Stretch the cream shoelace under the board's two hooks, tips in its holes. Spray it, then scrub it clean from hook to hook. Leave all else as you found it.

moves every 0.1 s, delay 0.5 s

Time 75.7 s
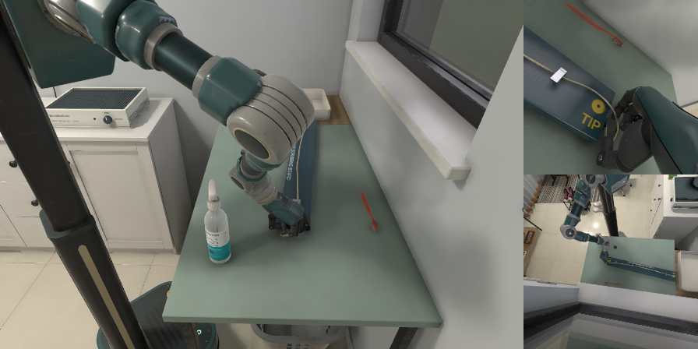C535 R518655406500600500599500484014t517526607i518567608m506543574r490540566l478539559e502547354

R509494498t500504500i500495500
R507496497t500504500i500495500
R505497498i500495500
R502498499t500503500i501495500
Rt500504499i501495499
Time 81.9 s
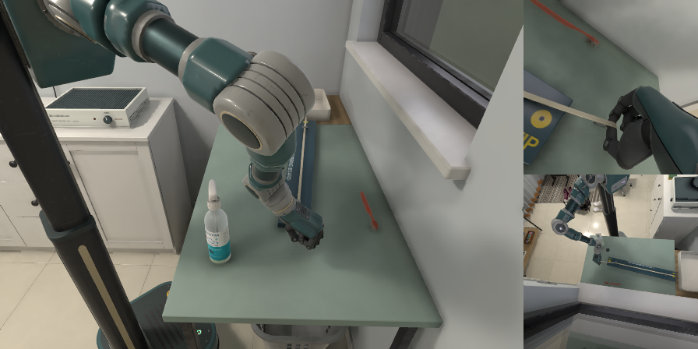C535 R527651391500600500599500483000t516542607i520551608m506544568r491540561l479540555e499538344

R500501494r500501499
R500501494m500501499
R500501494r500502499
R499501494
R499502494
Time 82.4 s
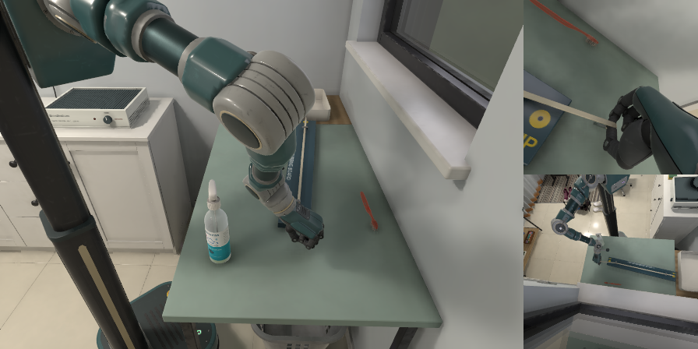C535 R527651390500600500599500484000t516542607i520551608m506544564r490541558l478541552e499537343

R499502494
R500502495
R500502495r499500500
R500502495
R499502495
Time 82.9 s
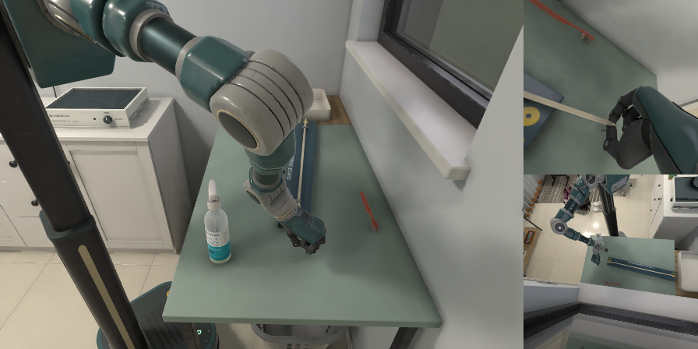C535 R528652387500600500599500483000t516542607i520551608m506545563r490543556l478542551e498537342

R499502495
R499503495
R500503495
R499503496
R499503496t502506496i500494496m500500501
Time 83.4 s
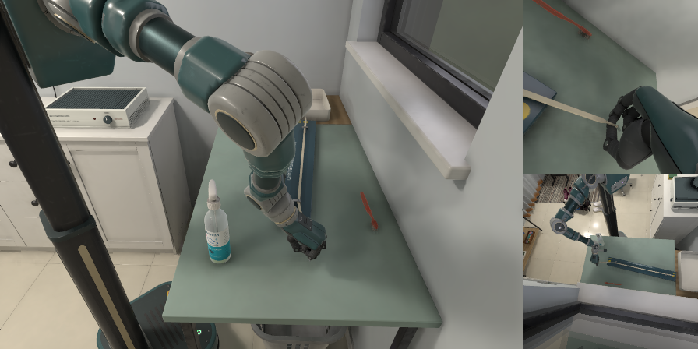C535 R528653384500600500599500483000t516542607i520551608m506545562r490543556l478542551e498537342

R499503496m500500502r500500501l500500501
R500502496t502507496r500499502
R500502496t503509495i502492495
R500502495
R499502495r500501499
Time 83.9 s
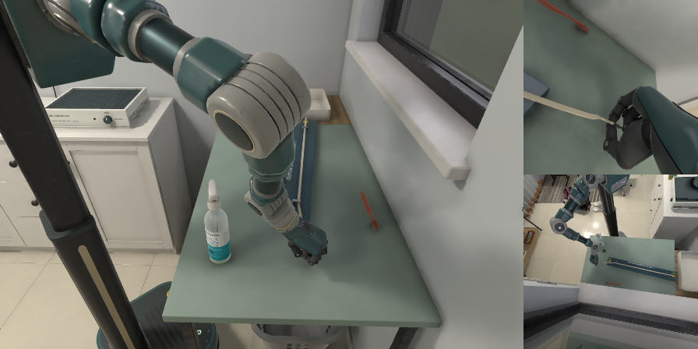C535 R528655381500600500599500484000t516542607i520551608m506545563r490543556l478542551e498537342

R499502495
R499502494
R500501494
R500500494
R500499495t502508495i501493495
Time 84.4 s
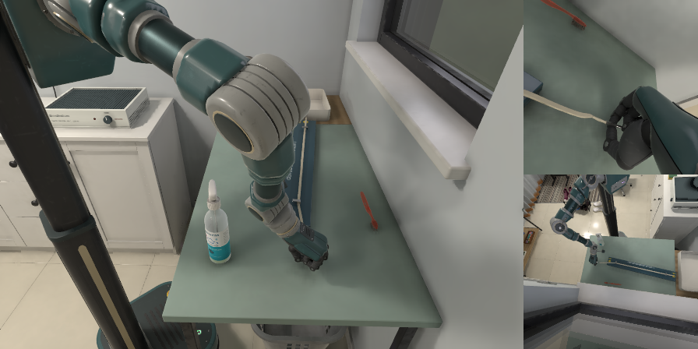C535 R529657379500600500599500483000t516542607i519551608m506545564r490542558l478542552e497538342

R500499494r500500501
R500499494
Rt502509495
Ri502492495
Rr500500499l501500500
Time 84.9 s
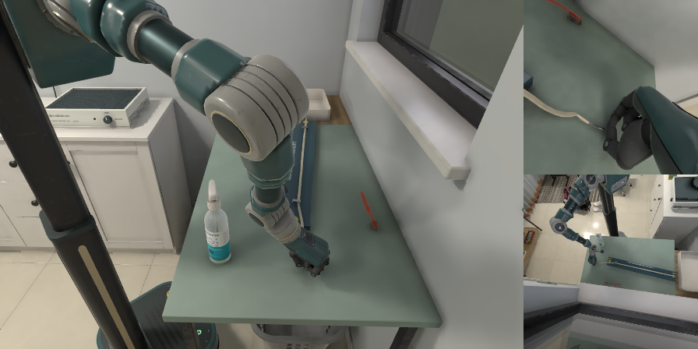C535 R529658376500600500599500483000t516542607i519551608m506545564r490543557l478542552e497537341

hold
hold
hold
hold
hold
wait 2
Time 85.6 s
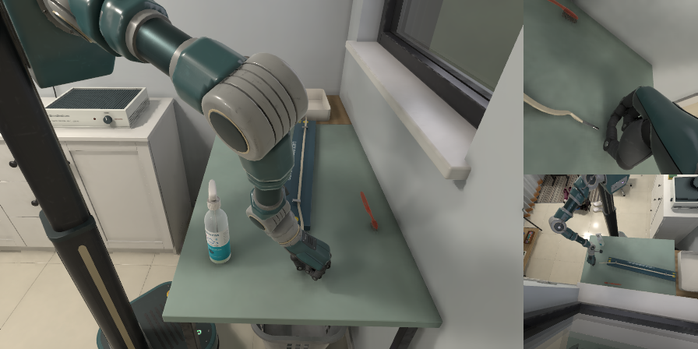C535 R529658374500600500599500484000t516542607i519551608m506545564r490543557l478542552e497537340

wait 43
R499491501500496503500
R500484503501492506500t502503497i501498497m500500502r500500502l501500501
R501481504500488508500t501495500i499506499m500499507r500498504l500499503
R500484505499485509500t501489501i498511500m500499505r500498507l501498506
R500487505499482509500t501489502i498511501m500499507r500499503l500499503
R500491506499482509500m500499504r500500502l500500502
R500493506499482509500t500497499r500500502l500500502
R500493505498482509500m500500502r500499503l500500502
R500493505498481509500r500500502
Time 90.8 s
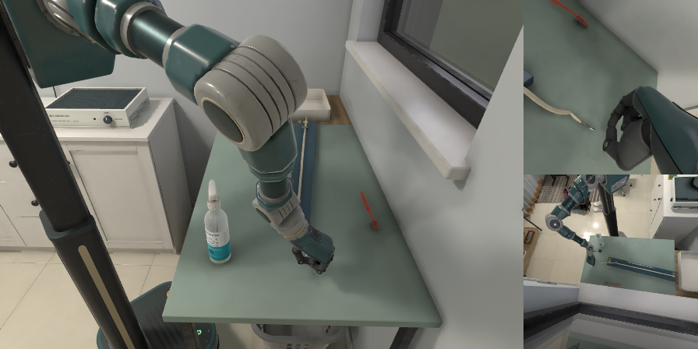C535 R529651375489599498599511499000t517538607i519557607m506544570r490541561l479540555e495530336

R500494506498481508500r500500501l500499501
R500494506498481507500r500500501
R499494506498481507500
R498495506499480505500e506496506
R498497506499480503500
